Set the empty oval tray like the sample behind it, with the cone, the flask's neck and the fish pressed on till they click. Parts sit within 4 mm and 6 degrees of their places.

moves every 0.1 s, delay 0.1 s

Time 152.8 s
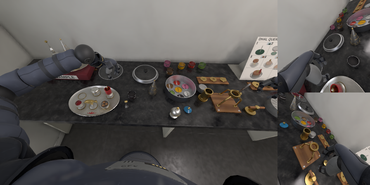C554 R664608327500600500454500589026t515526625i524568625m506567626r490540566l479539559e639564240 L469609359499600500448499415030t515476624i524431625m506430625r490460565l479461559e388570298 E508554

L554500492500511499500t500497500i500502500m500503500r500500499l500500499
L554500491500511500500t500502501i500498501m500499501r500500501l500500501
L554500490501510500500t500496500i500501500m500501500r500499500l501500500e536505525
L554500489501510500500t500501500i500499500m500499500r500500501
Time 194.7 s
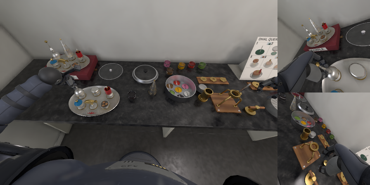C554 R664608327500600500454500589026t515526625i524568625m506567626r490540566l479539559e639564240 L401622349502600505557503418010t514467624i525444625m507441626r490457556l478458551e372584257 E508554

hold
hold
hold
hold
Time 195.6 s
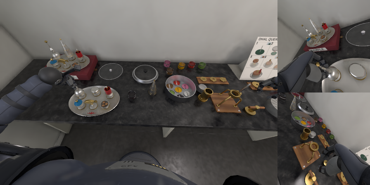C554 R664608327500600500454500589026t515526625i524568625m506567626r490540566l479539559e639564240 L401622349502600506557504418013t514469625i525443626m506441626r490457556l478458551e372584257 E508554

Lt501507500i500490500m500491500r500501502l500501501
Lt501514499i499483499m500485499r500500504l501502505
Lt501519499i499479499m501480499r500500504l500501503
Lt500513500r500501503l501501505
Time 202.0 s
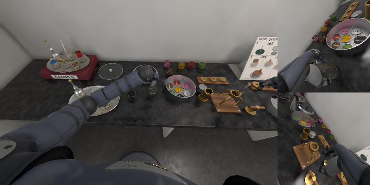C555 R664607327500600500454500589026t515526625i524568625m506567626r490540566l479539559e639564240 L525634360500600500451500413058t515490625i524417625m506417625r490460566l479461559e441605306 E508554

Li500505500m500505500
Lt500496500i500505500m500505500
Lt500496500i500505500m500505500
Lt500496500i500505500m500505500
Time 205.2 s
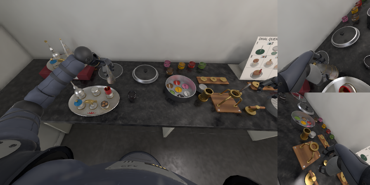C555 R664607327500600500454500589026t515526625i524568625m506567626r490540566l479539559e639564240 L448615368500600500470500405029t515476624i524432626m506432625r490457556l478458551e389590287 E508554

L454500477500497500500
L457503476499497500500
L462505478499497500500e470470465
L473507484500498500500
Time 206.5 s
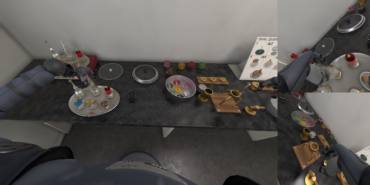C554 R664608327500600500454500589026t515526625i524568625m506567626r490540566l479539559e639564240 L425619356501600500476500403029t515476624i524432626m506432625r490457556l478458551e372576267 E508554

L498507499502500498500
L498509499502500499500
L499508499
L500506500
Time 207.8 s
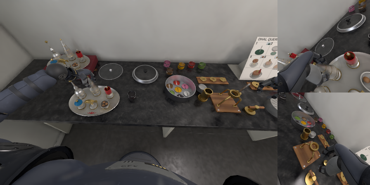C554 R664608328500600500454500589026t515526625i524568625m506567626r490540566l479539559e639564241 L425624357502600503476504403029t515477624i524432625m506433624r490457556l478458551e372578267 E508554

L499524500
L499524499496500500500
L498523499
L498517499497500500500
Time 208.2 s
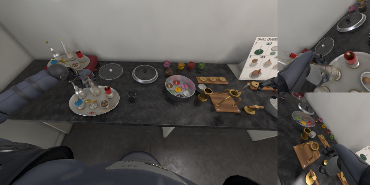C554 R664608328500600501454499589026t515526625i524568625m506567626r490540566l479539559e639564241 L425624358501600503476503403030t515477624i523433625m506433624r490457556l478458551e372578268 E508554

L498511499498500500500
L499505499499500500500
L499499499500500500500
L499496499
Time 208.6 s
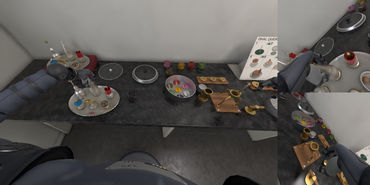C554 R664608328500600500454500589026t515526625i524568625m506567626r490540566l479539559e639564240 L425624356502600502476502403030t515477624i523433625m506433624r490457556l478458551e372577266 E508554

L499495499
L500495500
hold
hold
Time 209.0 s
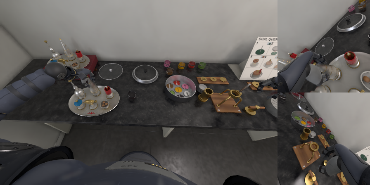C555 R664608327500600500454500589026t515526625i524568625m506567626r490540566l479539559e639564239 L425622355501600502476502403029t515476624i524432626m506432625r490457556l478458551e371576265 E508554

hold
hold
hold
hold
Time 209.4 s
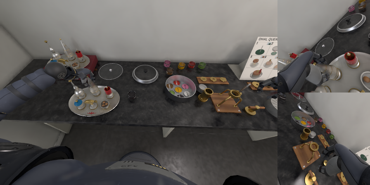C555 R664608327500600500454500589026t515526625i524568625m506567626r490540566l479539559e639564239 L425622356501600502476502403029t515476624i524432626m506432625r490457556l478458551e371576265 E508554

L501499500500500499500
L501500501499500498500
L500502500
L500503500
L500502500
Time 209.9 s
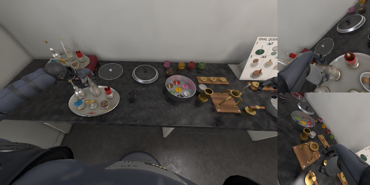C555 R664608327500600500454500589026t515526625i524568625m506567626r490540566l479539559e639564239 L425623356503600501476502403029t515476624i524432626m506432625r490457556l478458551e372576265 E508554

L500501500
hold
hold
hold
Lt501488497i499506498m500506498
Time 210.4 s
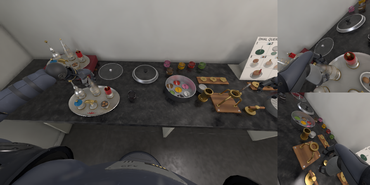C555 R664608327500600500454500589026t515526625i524568625m506567626r490540566l479539559e639564240 L425623356503600501476502403029t515476624i524432626m506432625r490457556l478458551e372577266 E508554

Lt500499500i500501500m500501500
Lt500501500i500499500m500498500
Lt500502500i500497500m500497500
Lt500503500i500496500m500496500
Lt500507500i500491500m500492500r500501502l500501502
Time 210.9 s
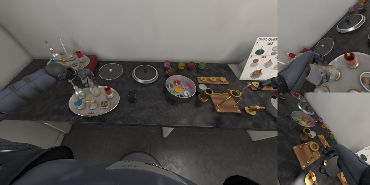C554 R664608327500600500454500589026t515526625i524568625m506567626r490540566l479539559e639564240 L425623356503600501476502403035t514479624i524429626m506430625r490457556l478458551e372577266 E508554

Lt500515500i500485500m500485500r501503503l500501504
Lt500520500i500480500m500479500r500502506l500501503
Lt501515500r500501504l501502503
Ll501501503
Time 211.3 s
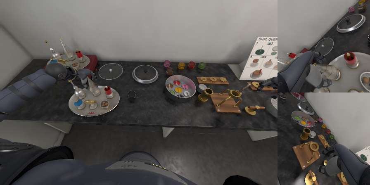C555 R664608327500600500454500589026t515526625i524568625m506567626r490540566l479539559e639564240 L425623356503600501476502403076t515499624i524408626m506408625r490460561l478460555e372577266 E508554

Lr500500502l501501504
Lr500500502l500500503
Lr500500502
Lr500500502
Lr500500502l501500501
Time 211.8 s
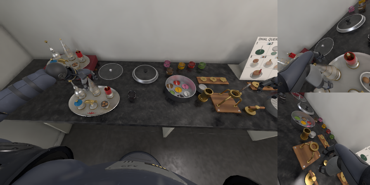C555 R664608327500600500454500589026t515526625i524568625m506567626r490540566l479539559e639564240 L425623356503600501476502403080t515501624i524406626m506406625r490460565l478461559e372577266 E508554

hold
L499494500
L499484500
L495472502500498500500
L489461505500495500500
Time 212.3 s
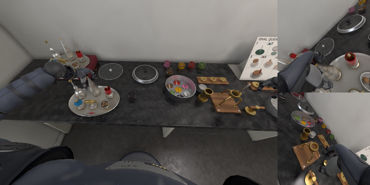C555 R664608327500600500454500589026t515526625i524568625m506567626r490540566l479539559e639564240 L425620356503600501476502403080t515501624i524406626m506406625r490460566l479461560e371575266 E508554

L484453508500493500500
L481451510500492501500
L476454512499491501500
L469460516499490501500
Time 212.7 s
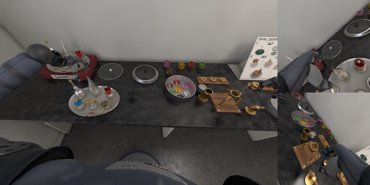C554 R664608327500600500454500589026t515526625i524568625m506567626r490540566l479539559e639564240 L419602359502600502485502401080t515501624i524406626m506406625r490460566l479461560e370570268 E508554

L462469519499490501500
L457478521499490501500
L455486522499491501500
L455493522500491501500
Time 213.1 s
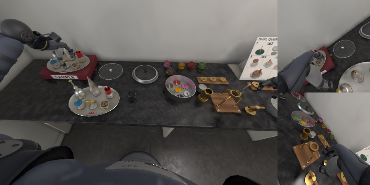C554 R664608327500600500454500589026t515526625i524568625m506567626r490540566l479539559e639564240 L400587368501600500502500400080t515501624i524406626m506406625r490460566l479461560e373569275 E508554

L462497518500493501500
L475499512500495501500
L486500507
L492500504
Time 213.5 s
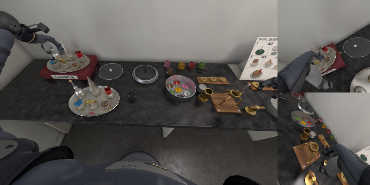C555 R664608327500600500454500589026t515526625i524568625m506567626r490540566l479539559e640564239 L387585374501600499510499401080t515501624i524406626m506406625r490460566l479461560e375569278 E508554

hold
hold
L500500500
L499500500500499500500
hold
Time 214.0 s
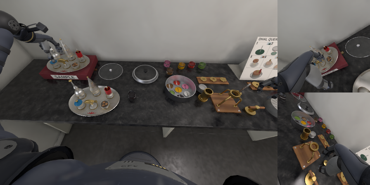C555 R664608327500600500454500589026t515526625i524568625m506567626r490540566l479539559e639564240 L385585375500600500511500401080t515501624i524406626m506406625r490460566l479461560e375569279 E508554

hold
hold
hold
hold
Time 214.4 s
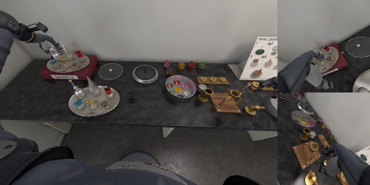C555 R664608327500600500454500589026t515526625i524568625m506567626r490540566l479539559e639564240 L385585375500600500512500401080t515501624i524406626m506406625r490460566l479461560e375569279 E508554

hold
hold
hold
hold
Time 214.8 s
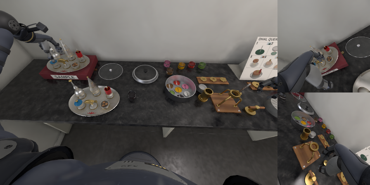C555 R664608327500600500454500589026t515526625i524568625m506567626r490540566l479539559e639564240 L385585375500600500512500401080t515501624i524406626m506406625r490460566l479461560e375569279 E508554

hold
hold
hold
hold
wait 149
done
